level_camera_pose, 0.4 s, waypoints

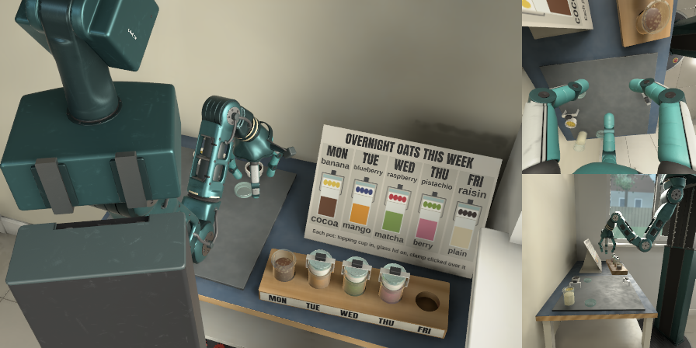R -37 1000 1009, 1 100 0, -84 0 -55, 70, tips 0 -43 152, 37 22 153, -38 22 153. Base. Camera 2012, -2 70 72, 100 2 0
R491750502501600500416500445070t500500500i500500500m500500500 B500500500

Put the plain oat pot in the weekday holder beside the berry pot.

R466741530500600500445500417069t500501500i500500499m500500499
